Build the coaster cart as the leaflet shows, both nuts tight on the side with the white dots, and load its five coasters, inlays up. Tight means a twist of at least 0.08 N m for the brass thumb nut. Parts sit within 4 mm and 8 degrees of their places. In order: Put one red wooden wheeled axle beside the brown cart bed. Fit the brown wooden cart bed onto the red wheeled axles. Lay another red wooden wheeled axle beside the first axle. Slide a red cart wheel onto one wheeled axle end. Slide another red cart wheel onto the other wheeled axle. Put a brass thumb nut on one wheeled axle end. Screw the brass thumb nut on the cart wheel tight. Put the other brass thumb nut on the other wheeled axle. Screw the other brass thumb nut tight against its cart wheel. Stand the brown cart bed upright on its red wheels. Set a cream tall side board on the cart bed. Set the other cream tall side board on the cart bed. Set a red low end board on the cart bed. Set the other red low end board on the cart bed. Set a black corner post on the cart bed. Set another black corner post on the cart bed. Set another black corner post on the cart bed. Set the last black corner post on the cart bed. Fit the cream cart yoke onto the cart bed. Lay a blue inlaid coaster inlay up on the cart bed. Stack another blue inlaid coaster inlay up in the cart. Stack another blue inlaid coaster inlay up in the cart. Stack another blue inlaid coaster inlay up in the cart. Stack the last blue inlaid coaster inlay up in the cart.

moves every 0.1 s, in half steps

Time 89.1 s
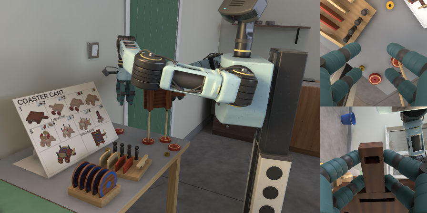C517 R526575560526513404492402484019t518481631i519516629m481519630r481484629e582544631 L469573510500600497465502594030t519523631i519477631m481477631r481523631e496531441

R504508498t501527487i499465477m499460475r499537475
R503508499501500496500i499465478m499460475r499536476
R503508499i499465477m499459474r499536475
Ri499465478m499459475r499536476
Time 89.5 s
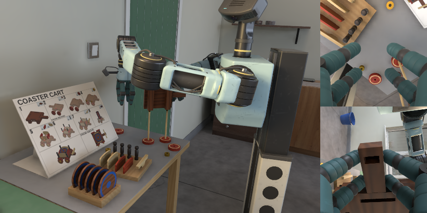C517 R526576561526512404492401485019t518481631i519516629m481520630r481485629e582544631 L469573510500600497465502594030t519523631i519477631m481477631r481523631e496531441

Ri499465477m499459474r499536476
R502502497i499465477m499459474r499535476
Ri499465478m499459474r499535476
Ri499465478m499459474r499535476
R499500497i499465478m499459474r499535476 Lt500506500i500494500m500494500r500506500
R494492498506494492500i499465478m499459474r499535476 Lt500518500i500482500m500482500r500518500
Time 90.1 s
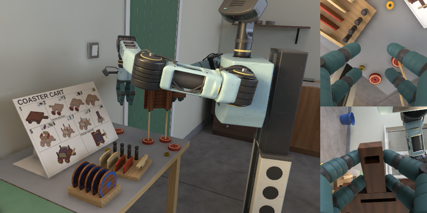C517 R526577561526512404492401485019t518481631i519516629m481520630r481485629e582544631 L469573510500600497465502594030t519523631i519477631m481477631r481523631e496531441

R488484499508490488500i499465478m499459474r499535476
R488486499508490488500i499465477m499459474r499535476
Ri498465477m499459474r499535476
Ri498465477m499459474r499535476
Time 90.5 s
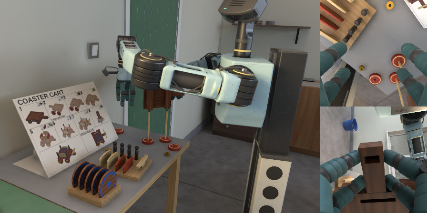C517 R525575561531514406490402482019t518481631i519516629m481520630r481485629e578543631 L469573510500600497465502594064t519540631i519460632m481461631r481539631e496531441

R502498497503500495500i498465477m498459474r498535476
Ri498465478m498459474r498535477
Ri498465478m498459474r498535477
Ri498465478m498459474r498535477
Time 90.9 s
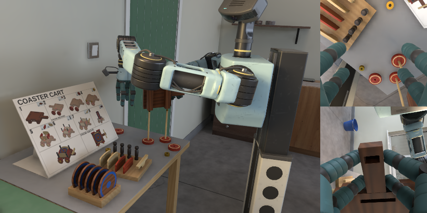C517 R525574561531514406489402482019t518481631i519516629m481520630r481485629e578543631 L469573510500600497465502594065t519541631i519459631m481459631r481541631e496531441

Rt501527486i498465478m498459474r498535477
R499500497499498497500i498465478m498459474r498535477
R498498496i498465478m498459474r498535477
R499498494499498497500i498464478m498459474r498535477
R501498496i498464478m498459474r498535477
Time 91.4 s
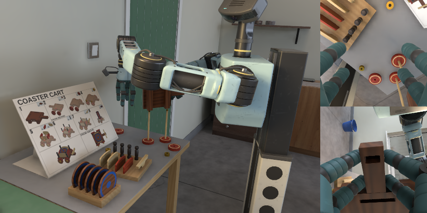C517 R524574561532513406489402483019t518481630i519517630m481520630r481485629e577543631 L469573510500600497465502594065t519541631i519459631m481459631r481541631e496531441

Ri498464477m498459474r498535477
Rt501526487i498464477m498459474r498535477
Ri498464477m498458474r498535477
R501500498499500497500i498464477m498458473r498535477
R501500498498498499500i498464477m498459474r498535477
R502500497496498499500i498464477m498458473r498535477
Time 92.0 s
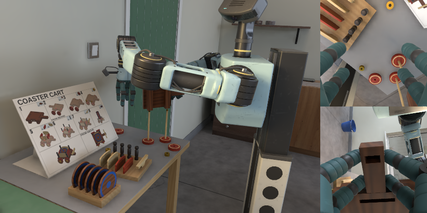C517 R524574561532512406490402484019t519482630i519517630m481520630r481485629e577543631 L469573510500600497465502594065t519541631i519459631m481459631r481541631e496531441

Ri498464477m498458473r498535477
R502498497i498463477m498458473r498535477
Ri498463477m498458473r498535477
Ri498463477m498458473r498535477
Ri498463476m498458473r498535477
R502498497500500500500i498463476m498458473r498535477
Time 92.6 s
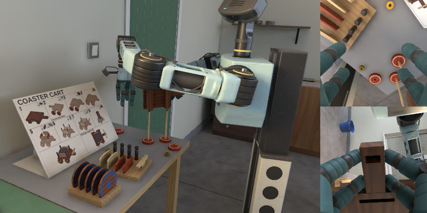C517 R524574561533510406490402486019t519482630i519517630m481520630r481484629e577544631 L469573510500600497465502594065t519541631i519459631m481459631r481541631e496531441

R502496497499498502500i498463476m498458473r498535477
R502494497498498506500i498463476m498459473r498535477
R502496497495498511500i498463476m498459473r498536477
R502500497493498517500i498463476m499459473r498536477
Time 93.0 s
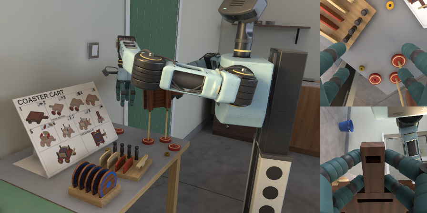C517 R524574561533510406494401487019t519482630i519517630m481518630r481483629e577544631 L469573510500600497465502594065t519541631i519459631m481459631r481541631e496531441

R502502497492498519500i498463476m499460474r498537476
R502502497493498517500i499463476m499461474r499538475
Ri499463476m499462475r499539475
R501498498497498508500i499463476m499462475r499539475
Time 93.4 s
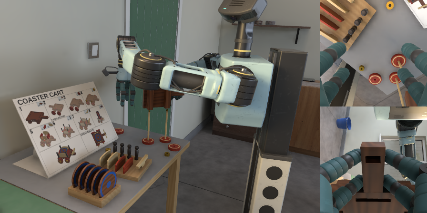C517 R524574561533510406502400491019t520482630i519517630m481517630r481482630e576544631 L469573510500600497465502594065t519541631i519459631m481459631r481541631e496531441

R501498498i499463476m499462475r499539475
Ri499463476m499462475r499539475
Ri499463476m499462475r499539475
R504498498500502500500
R504496498501504498500
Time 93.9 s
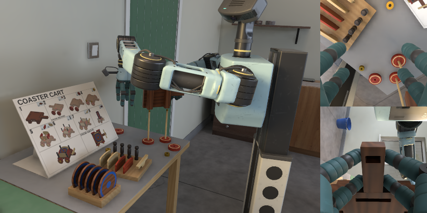C517 R524574561533510406503400491019t520482630i519517630m481517630r481482630e576544631 L469573510500600497465502594065t519541631i519459631m481459631r481541631e496531441

R504496498503506495500
hold
hold
hold
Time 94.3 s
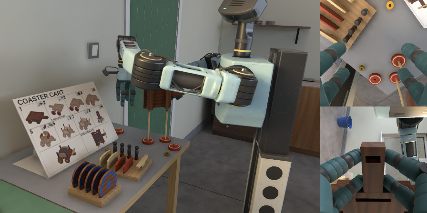C517 R524574561531510406500401489019t520482630i519517630m481517630r481482630e578544631 L469573510500600497465502594065t519541631i519459631m481459631r481541631e496531441

hold
R499500497500502500500
R499504497
R501506498
R504506498
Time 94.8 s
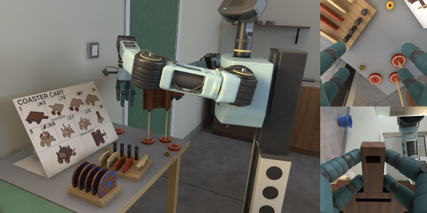C517 R524575561530510405499401489019t520482630i519517630m481517630r481482630e578544631 L469573510500600497465502594065t519541631i519459631m481459631r481541631e496531441

R506504499
R508502498
R507502500
R506504499
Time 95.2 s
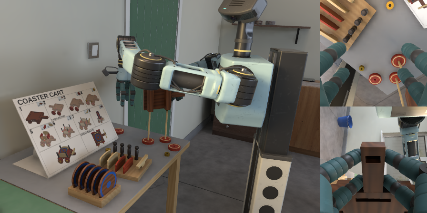C517 R525576561530510405499401489019t520482630i519517630m481517630r481482630e578544631 L469573510500600497465502594065t519541631i519459631m481459631r481541631e496531441

hold
hold
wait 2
R499498494
R496500492499498504500
